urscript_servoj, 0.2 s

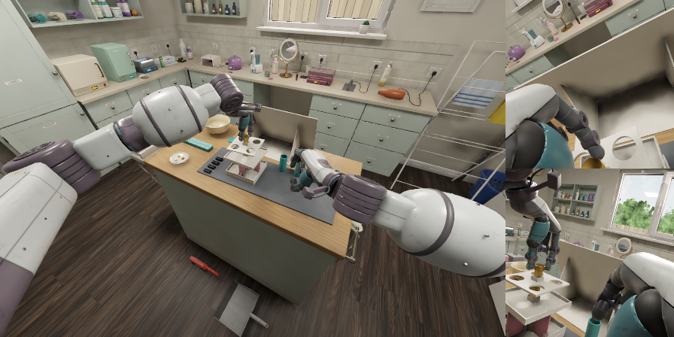R joints 48 62 -55 140 8 -61 88, 574 -131 212, 43 36 -83, 90 -8 44, 20, tips 24 30 133, 25 86 135, 9 55 93. L joints 84 32 -71 93 48 -73 48, 802 33 218, 3 -2 -100, -98 20 -3, 3, tips 8 -43 153, 37 -76 156, 9 -55 87. Torso joints 553. Base. Head 0 43. Camera 132 0 648, 73 0 -68, 0 -100 0
servoj([0.8343, 1.0746, -0.9524, 2.4400, 0.1403, -1.0713, 1.5376]) # right
rq_move(211) # right
set_thumb([0.024, 0.030, 0.133]) # right
set_index([0.025, 0.086, 0.135]) # right
set_middle([0.009, 0.055, 0.093]) # right
servoj([1.4623, 0.5510, -1.2400, 1.6296, 0.8445, -1.2803, 0.8423]) # left
rq_move(249) # left
set_thumb([0.008, -0.043, 0.153]) # left
set_index([0.037, -0.076, 0.156]) # left
set_middle([0.009, -0.055, 0.087]) # left
set_torso([0.553])
set_base([0.000, 0.000, 0.0000])
set_head([0.0025, 0.7497])

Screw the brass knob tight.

servoj([0.8358, 1.0734, -0.9522, 2.4396, 0.1412, -1.0722, 1.5366]) # right
set_thumb([0.024, 0.029, 0.133]) # right
servoj([1.4617, 0.5518, -1.2400, 1.6286, 0.8446, -1.2785, 0.8406]) # left
rq_move(255) # left
set_thumb([0.004, -0.046, 0.153]) # left
set_index([0.040, -0.072, 0.155]) # left
set_base([0.000, 0.000, -0.0001])
